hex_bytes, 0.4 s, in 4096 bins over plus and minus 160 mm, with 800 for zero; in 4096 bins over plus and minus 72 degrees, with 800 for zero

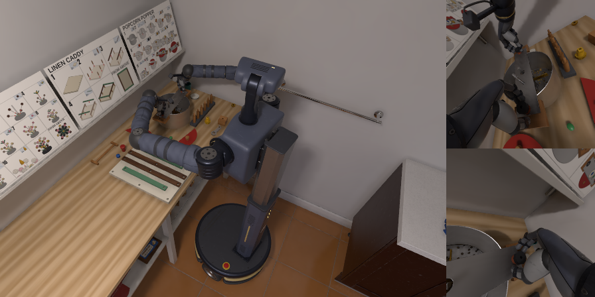R -193 1088 1457, 0 100 0, -40 0 92, 36, tips 14 21 124, 24 72 125, 6 72 125, -10 42 59, -22 41 53. L -289 1088 1220, 0 100 0, -11 0 -99, 36, tips 15 -22 124, 24 -73 126, 6 -72 125, -10 -42 59, -21 -39 54. Base. Camera 2090, 5 75 66, 100 -7 0

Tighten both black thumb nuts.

7FD8037FA8037FE44F9DB8008008007F38018098008008008017F782880B7E48268027FF8047FE8064529E78008008008008008008008008008028098417FB7FE81F800800800
